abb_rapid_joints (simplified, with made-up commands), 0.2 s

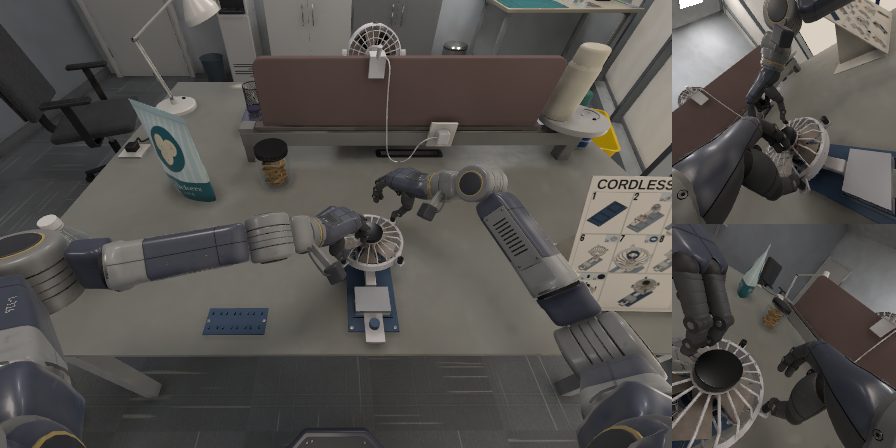R joints 41 54 -62 78 71 -54 -28, 624 -127 120, 22 22 -95, 68 67 31, 40, tips 15 19 124, 24 75 125, 7 74 125, -10 40 66, -21 39 59. L joints 34 75 -99 104 37 -39 46, 498 -35 120, 22 -22 -95, -67 67 -31, 41, tips 16 -19 124, 24 -74 125, 6 -75 125, -10 -40 66, -22 -39 60. Torso joints 509. Base. Head 0 48. Camera 113 0 618, 67 0 -74, 0 -100 0
T_ROB_R: MoveAbsJ [40.9,53.9,-61.7,77.7,70.6,-53.9,-28.0], v10, fine, tool0;
T_ROB_R: g_MoveTo 40.3;
T_ROB_R: Set_thumb [15.4,19.2,124.1];
T_ROB_R: Set_index [24.1,74.7,125.0];
T_ROB_R: Set_middle [6.6,74.3,125.4];
T_ROB_R: Set_ring [-9.7,40.3,66.0];
T_ROB_R: Set_little [-21.2,38.6,59.4];
T_ROB_L: MoveAbsJ [34.1,74.6,-99.3,103.9,36.7,-38.7,45.7], v10, fine, tool0;
T_ROB_L: g_MoveTo 40.5;
T_ROB_L: Set_thumb [15.6,-19.0,124.2];
T_ROB_L: Set_index [23.6,-74.3,125.4];
T_ROB_L: Set_middle [6.0,-74.7,125.1];
T_ROB_L: Set_ring [-10.0,-40.1,65.9];
T_ROB_L: Set_little [-21.7,-38.9,59.6];
Set_torso [508.9];
Set_base [0.0,0.0,0.0];
Set_head [0.0,47.9];

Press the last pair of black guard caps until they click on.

T_ROB_R: MoveAbsJ [40.8,53.4,-61.7,77.0,70.7,-53.4,-29.0], v30, fine, tool0;
T_ROB_R: g_MoveTo 40.9;
T_ROB_R: Set_thumb [15.3,19.0,124.1];
T_ROB_R: Set_ring [-9.7,40.2,65.3];
T_ROB_R: Set_little [-21.0,38.6,59.5];
T_ROB_L: MoveAbsJ [34.1,73.8,-99.7,103.1,36.1,-38.1,45.4], v30, fine, tool0;
T_ROB_L: Set_thumb [15.4,-19.1,124.2];
T_ROB_L: Set_index [24.1,-74.3,125.4];
T_ROB_L: Set_middle [6.0,-75.0,125.6];
T_ROB_L: Set_ring [-10.1,-39.8,65.5];
T_ROB_L: Set_little [-21.7,-39.4,59.5];
Set_base [-0.1,0.0,0.0];
Set_head [-0.2,47.9];
